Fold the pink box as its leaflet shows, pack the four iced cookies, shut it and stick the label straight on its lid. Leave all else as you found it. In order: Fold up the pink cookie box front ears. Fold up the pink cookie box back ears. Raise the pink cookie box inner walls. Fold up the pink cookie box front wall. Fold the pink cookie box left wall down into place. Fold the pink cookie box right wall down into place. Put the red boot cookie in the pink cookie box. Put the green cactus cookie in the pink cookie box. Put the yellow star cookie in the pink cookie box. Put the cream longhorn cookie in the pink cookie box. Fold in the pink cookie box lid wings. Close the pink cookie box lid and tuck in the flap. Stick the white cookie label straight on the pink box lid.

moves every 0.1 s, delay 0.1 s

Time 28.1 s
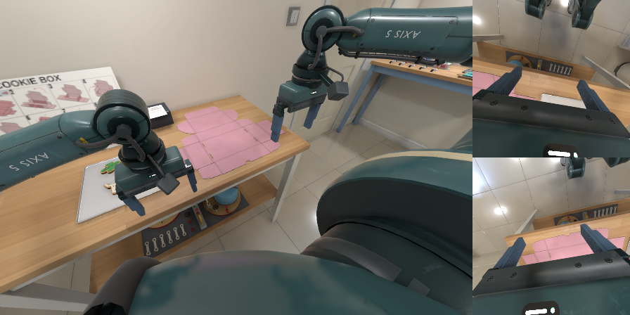C544 R538562339500600499414499449110e606509307 L461582301500600500414500448110e398541264 E470544

hold
B500499500
B500496500
B500491500
B500487500
B500482500
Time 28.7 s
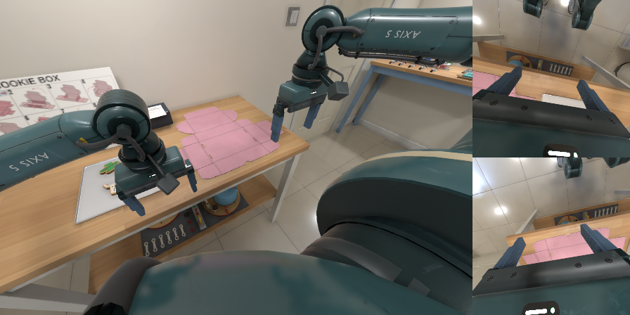C544 R538562339500600499414499449110e607509307 L461583301500600500414500448110e399541264 E470544

B500478500
B500475500
B500472500
B500469500
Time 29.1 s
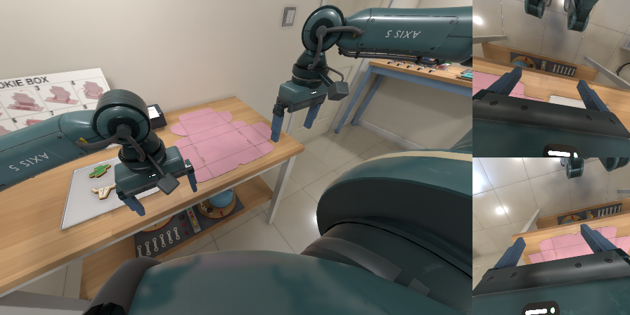C544 R538562339500600499414499449110e606509307 L461583301500600500414500448110e398541264 E470544

B500465500
B499464500
B499462500
B500461500
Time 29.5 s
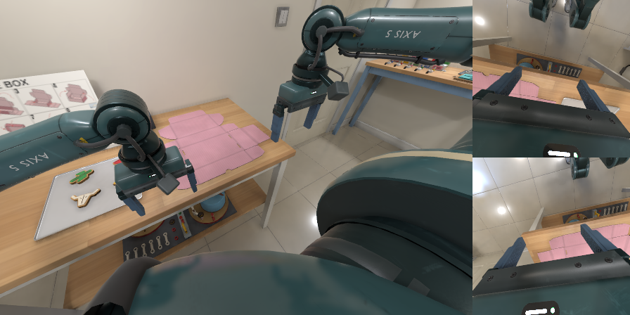C544 R538562339500600499414499449110e606509307 L461583301500600500414500448110e398541264 E470544

B500460500
B500460500
B500461500
B500462500
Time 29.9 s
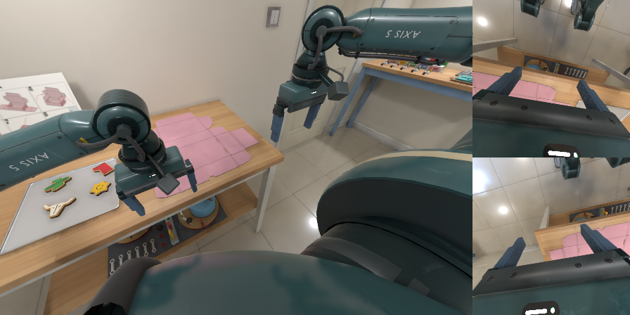C544 R538562339499600499414499449110e608509308 L461582301500600500414500448110e399541265 E470544

B500463500
B500464500
B500467500
B500470500
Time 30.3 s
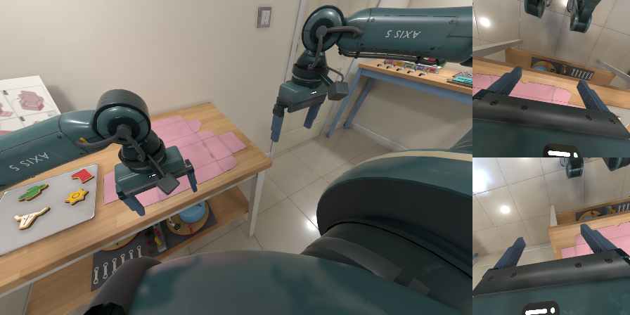C544 R538562339499600499414499449110e607509307 L461582301500600500414500448110e399541264 E469544

B500473500
B500477500
B499481500
B499485500
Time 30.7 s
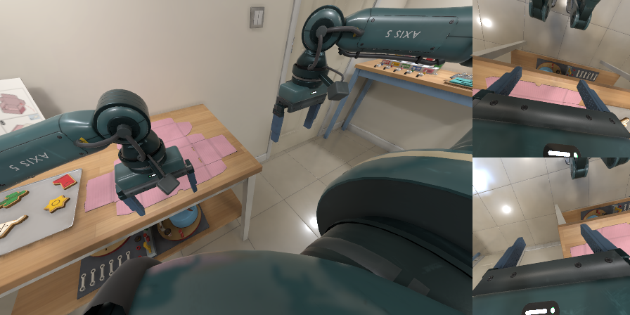C544 R538563339499600499414499449110e607509307 L461583301500600500414500448110e398541264 E469544

B500489500
B500493500
hold
hold
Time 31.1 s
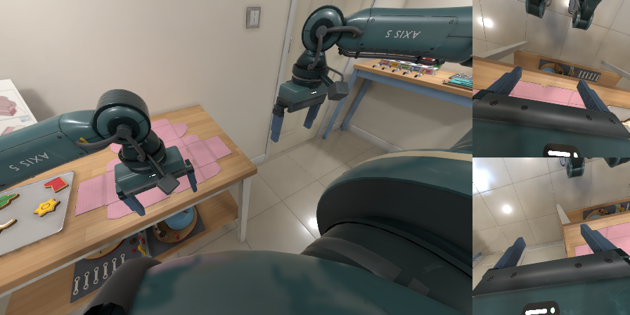C544 R538563339499600499414499449110e606509306 L461583301500600500414500448110e398541263 E469544

hold
hold
hold
hold
E511499
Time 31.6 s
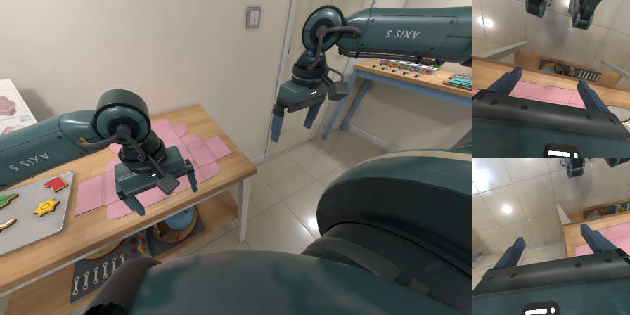C544 R538562339499600499414499449110e606509307 L461582301500600500414500448110e398541264 E470544

E537497
E571494
E604492
E627490
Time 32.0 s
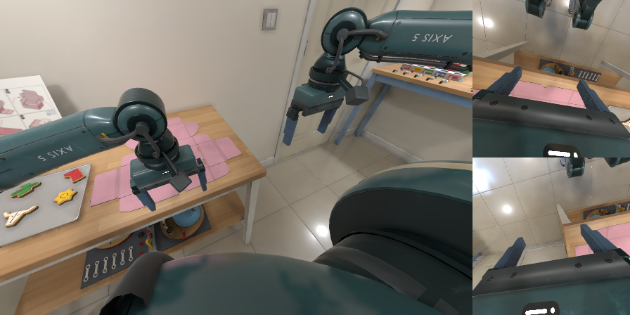C543 R550563334499600499409499459110e614509294 L469583305500600500409500459110e402541275 E476543

E634490
E624490
E598492
E561495
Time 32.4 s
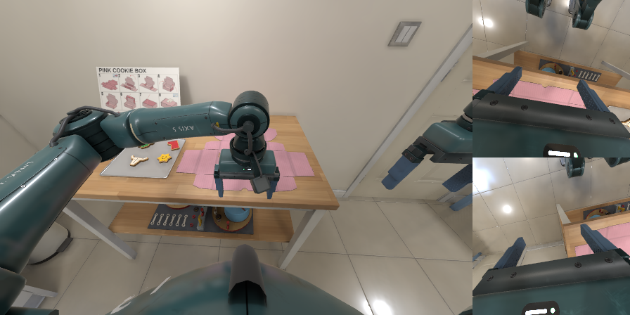C541 R596563295499600500401499511110e631510228 L512584311500600500401500510110e438542319 E506541

hold
hold
hold
hold
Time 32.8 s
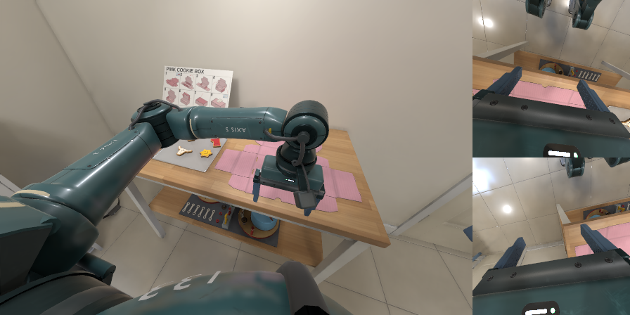C540 R607564273499600500405499531110e627510201 L528584307500600500405500531110e458542330 E519540

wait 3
L500500499499500500500
L501501496498499499500
L502502491495497498500e499499500
L503502486492496497500e498499500
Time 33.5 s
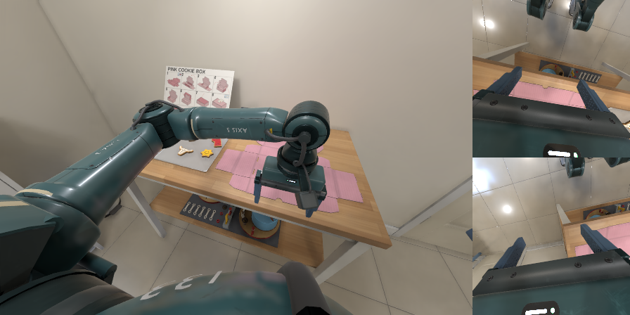C540 R607564273499600500405499531110e627510201 L529584306501600498405501530110e458543330 E519540

L504502481489494497500e497502500
L505501476487492496500e497501500
L506500472484491496500e493502501
L507498468480489496500e492502501
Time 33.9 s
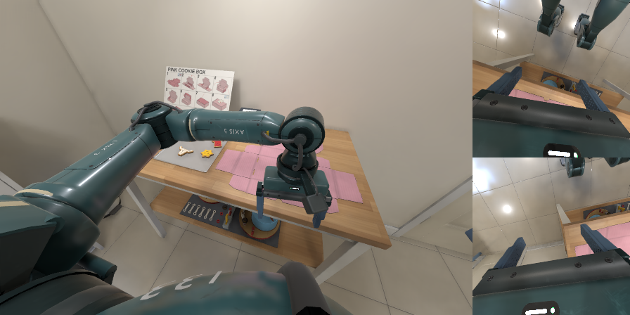C540 R607564273499600500405499531110e628510201 L531585297507598483403510520110e457543330 E519540

L508494464477486497500e494504500
L509490462475483498500e493505500
L510485461472481499500e489504501
L511480462468479500500e490503500
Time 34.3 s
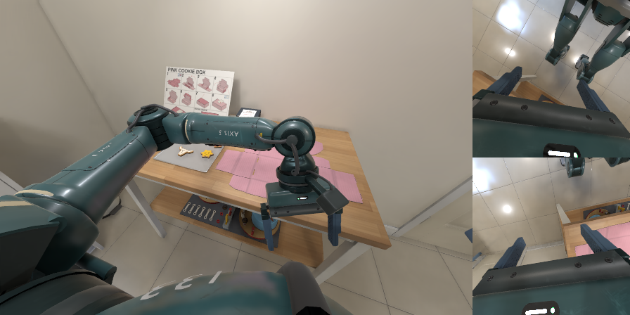C540 R608564273499600500405499531110e628510201 L534582282518587454402517494110e454545330 E519540

L514472464466477502500e490504500
L517466469463474505500e488505500
L520462475460472508500e488505500
L523457487458471510500e487503500
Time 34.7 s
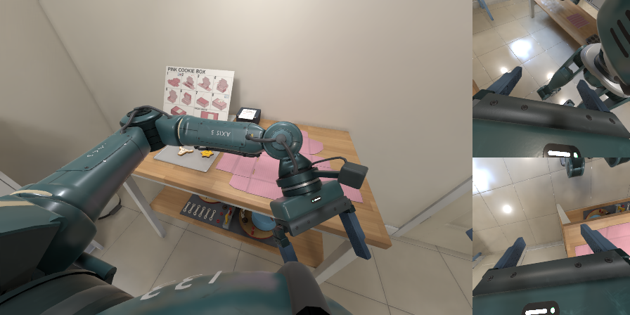C540 R607564273499600500405499531110e627510201 L542568267539553425413495451110e449546330 E519540

L526454499456470512500e486504500
L529453513454468514500e487504499
L531455528452467515500e486503499
L532458544451466515500e485503499
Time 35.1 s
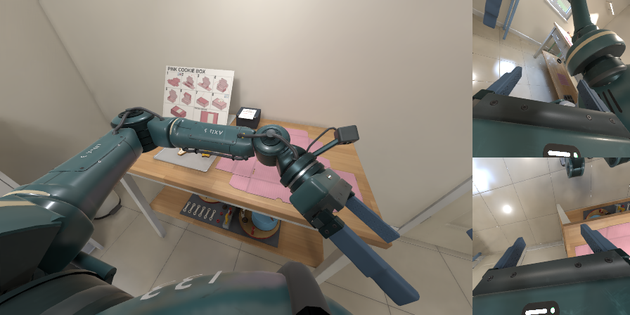C540 R608564273499600500405499531110e627510201 L554549271568512428446442439110e444546330 E519540

L531465560450465516500e486502499
L526474571450465516500e489501498
L520484579451465515500
L512494584452465515500
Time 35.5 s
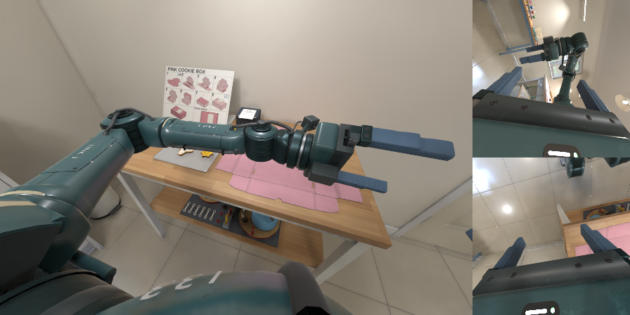C540 R607564273499600500405499531110e627510201 L563539295593493464483405473110e440547330 E519540

L502505584453466515500e487498499
L493515580454467515500e489501498
L484526573455468515500
L475532564455469515500
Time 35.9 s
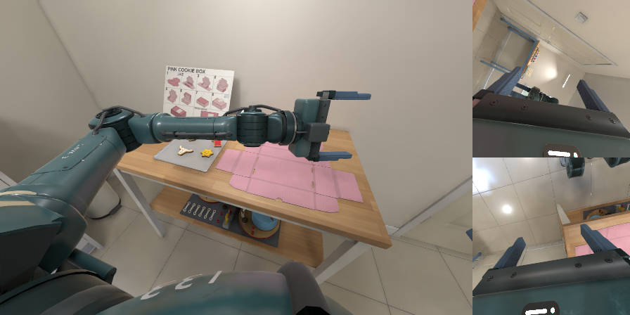C540 R607564273499600500405499531110e627511200 L563542329599506513501407537110e435546329 E519540

L467540554455469516500e488499498
L461541544456469516500
L454544534457469516500
L450540525459469514500
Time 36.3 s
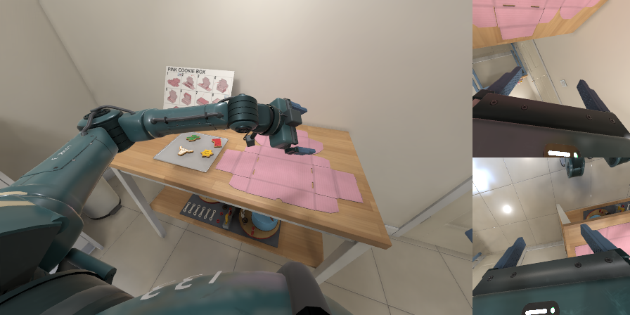C540 R607564273499600500405499531110e627510201 L548558350581544538489448585110e430545328 E519540

L447537517461470513500
L446533512464470513500
L446528507467470513500e488502496
L449523503471471512500e491502497
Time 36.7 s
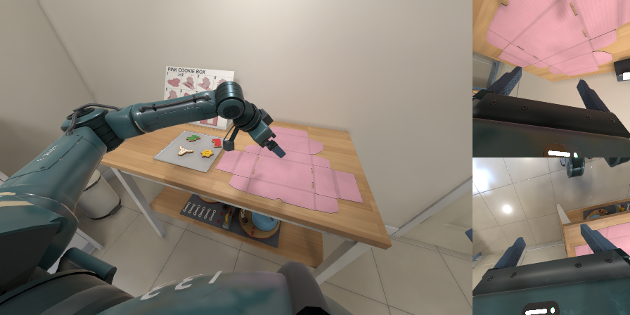C540 R607564273499600500405499531110e628510201 L526573356554577534455492589110e424544326 E519540

L450518500474472511500e489501496
L454513498477474510500e490502496
L458509497480476510500e493501497
L463508496483479509500
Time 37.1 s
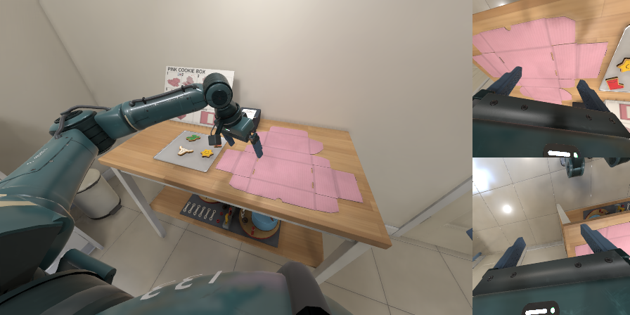C540 R608564273499600500405499531110e627510201 L506579356531593519424513563110e420545325 E519540

L467505496486481508500
L473502495488484507500
L478502495490487506500
L484501497493491505500
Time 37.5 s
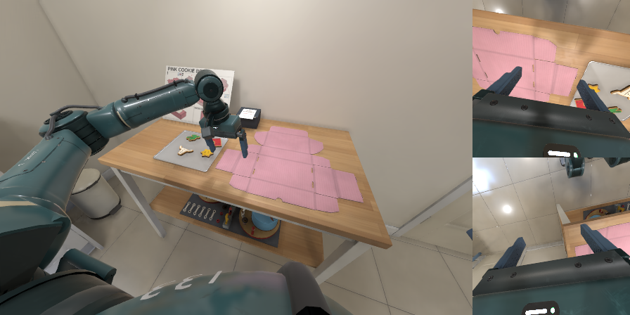C540 R607564273499600500405499531110e627510201 L493581354517598506409514538110e416544323 E519540

L489501498496494503500e499504499
L495500499498497502500e500502500
Le500501500
L500500500
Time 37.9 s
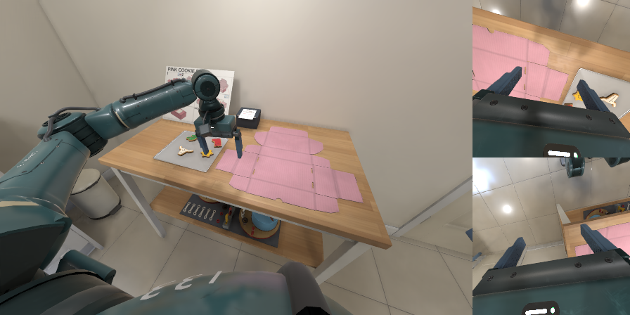C540 R607564273499600500405499531110e627510201 L489581353513599501406512530110e416544323 E519540

hold
hold
L500500500
R499500500500501501500
R496500501501503503500
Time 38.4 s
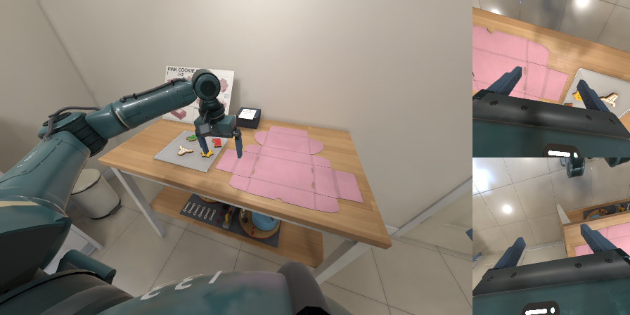C540 R607564273499600500405499531110e627510201 L489581353513599501406512531110e416545323 E519540

R494501502502505505500e500502497
R491501503504507507500e499502496
R487500504504509509500e500503494
R484499506505511512500e500504493
